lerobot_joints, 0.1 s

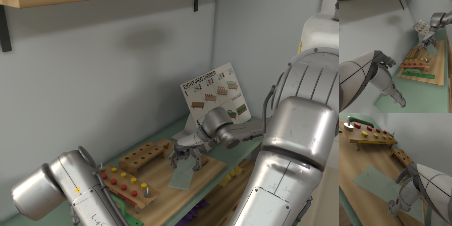R joints 6 35 -49 117 0 -65 47, 478 -161 34, 0 0 -100, 97 24 0, 38, tips 13 14 128, 17 87 130, 6 48 70, -11 45 63. L joints 4 45 3 118 85 -69 -31, 533 311 219, 12 -34 -93, -55 76 -34, 104, tips 9 10 133, 25 -112 135, 7 -113 135, -11 -113 131. Torso joints 902. Camera 44 778 759, 42 -79 -44, -88 -48 2
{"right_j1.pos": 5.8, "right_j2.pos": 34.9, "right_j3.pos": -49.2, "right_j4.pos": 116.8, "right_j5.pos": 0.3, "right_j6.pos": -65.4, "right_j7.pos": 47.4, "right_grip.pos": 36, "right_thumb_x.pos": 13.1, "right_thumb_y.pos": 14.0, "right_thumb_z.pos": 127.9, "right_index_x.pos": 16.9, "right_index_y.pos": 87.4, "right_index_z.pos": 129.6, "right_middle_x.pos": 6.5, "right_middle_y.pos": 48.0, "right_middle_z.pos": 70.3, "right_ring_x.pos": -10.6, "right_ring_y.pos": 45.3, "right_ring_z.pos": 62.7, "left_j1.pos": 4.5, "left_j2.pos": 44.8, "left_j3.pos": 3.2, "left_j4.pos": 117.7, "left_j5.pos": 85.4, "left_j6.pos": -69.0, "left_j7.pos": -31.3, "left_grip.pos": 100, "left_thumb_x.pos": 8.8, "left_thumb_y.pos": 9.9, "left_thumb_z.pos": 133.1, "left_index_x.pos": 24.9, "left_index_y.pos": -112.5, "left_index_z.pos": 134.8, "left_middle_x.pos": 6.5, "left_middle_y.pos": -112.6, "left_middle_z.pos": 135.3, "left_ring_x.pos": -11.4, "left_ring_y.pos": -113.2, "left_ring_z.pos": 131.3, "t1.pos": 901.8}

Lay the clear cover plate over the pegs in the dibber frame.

{"right_j1.pos": 7.6, "right_j2.pos": 35.9, "right_j3.pos": -48.4, "right_j4.pos": 121.8, "right_j5.pos": 3.0, "right_j6.pos": -70.4, "right_j7.pos": 46.6, "right_grip.pos": 22, "right_thumb_x.pos": 14.1, "right_thumb_y.pos": 29.1, "right_thumb_z.pos": 125.3, "right_index_x.pos": 17.9, "right_index_y.pos": 71.8, "right_index_z.pos": 126.4, "right_middle_x.pos": 6.5, "right_middle_y.pos": 47.9, "right_middle_z.pos": 68.5, "right_ring_x.pos": -10.6, "right_ring_y.pos": 46.0, "right_ring_z.pos": 61.0, "left_j1.pos": 4.5, "left_j2.pos": 44.8, "left_j3.pos": 3.2, "left_j4.pos": 117.7, "left_j5.pos": 85.4, "left_j6.pos": -69.0, "left_j7.pos": -31.4, "left_grip.pos": 100, "left_thumb_x.pos": 8.8, "left_thumb_y.pos": 9.9, "left_thumb_z.pos": 133.1, "left_index_x.pos": 24.9, "left_index_y.pos": -112.5, "left_index_z.pos": 134.8, "left_middle_x.pos": 6.5, "left_middle_y.pos": -112.5, "left_middle_z.pos": 135.3, "left_ring_x.pos": -11.4, "left_ring_y.pos": -113.2, "left_ring_z.pos": 131.3, "t1.pos": 901.9}
